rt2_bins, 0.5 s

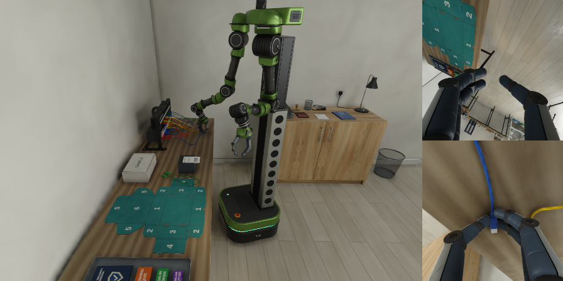R 310 -414 798, -2 -7 -100, 74 -67 3, 6, tips 0 -11 145, 12 10 147, -12 14 147. L 281 427 1050, 33 34 -88, -94 6 -33, 22, tips 0 20 146, 12 -19 147, -12 -19 147. Base. Camera 691 1462 1706, -21 -86 -46, -97 24 -1

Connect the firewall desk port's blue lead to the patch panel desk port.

0 134 154 176 120 115 173 255 128 128 128 128 128 128 128 128 128 128 128 128 128 128 128 211 128 128 128 128 128 128 128 128 128 128 128 128
